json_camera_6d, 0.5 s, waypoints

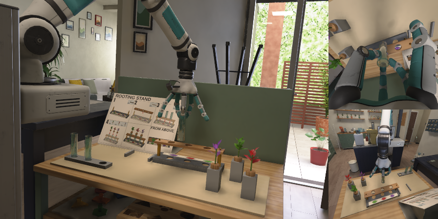R 75 24 1124, -7 99 15, 10 -14 98, 24, tips 0 -21 146, 89 -29 145, 12 16 146, -12 15 146, -95 -31 143. Base. Camera 1282, 6 -99 -15
{"arm": {"position": [0.075, 0.024, 1.124], "rotation": [-0.992, -0.083, 0.090, 0.101, -0.141, 0.985], "gripper": 0.024, "thumb": [0.000, -0.021, 0.146], "index": [0.089, -0.029, 0.145], "middle": [0.012, 0.016, 0.146], "ring": [-0.012, 0.015, 0.146], "little": [-0.095, -0.031, 0.143]}, "base": [0.000, 0.000, 0.000]}

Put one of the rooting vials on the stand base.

{"arm": {"position": [0.182, 0.032, 1.131], "rotation": [-0.997, -0.067, 0.036, 0.045, -0.148, 0.988], "gripper": 0.009, "thumb": [0.000, -0.009, 0.139], "index": [0.089, -0.029, 0.145], "middle": [0.005, 0.007, 0.140], "ring": [-0.004, 0.007, 0.140], "little": [-0.099, -0.032, 0.140]}, "base": [0.000, 0.000, 0.000]}
